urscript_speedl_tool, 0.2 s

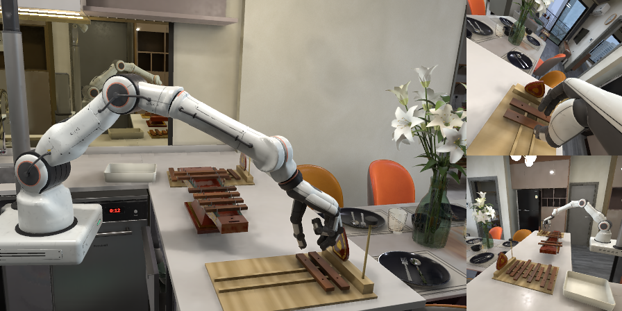R 243 477 985, 2 100 0, 99 -2 13, 34, tips 21 39 177, 34 94 178, 9 94 178, -14 57 94, -31 56 84. Base. Camera 589, 1 24 97, 100 -5 0

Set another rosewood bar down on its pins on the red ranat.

speedl(in_tool([-0.022, 0.009, 0.143, -0.02, 0.02, -0.48]), a=5)
rq_move(191)
set_thumb([0.000, 0.000, 0.000])
set_index([0.000, 0.000, 0.000])
set_middle([0.000, 0.000, 0.000])
set_ring([0.000, 0.000, 0.000])
set_little([0.000, 0.000, 0.000])
set_base([0.000, 0.000, 0.00])
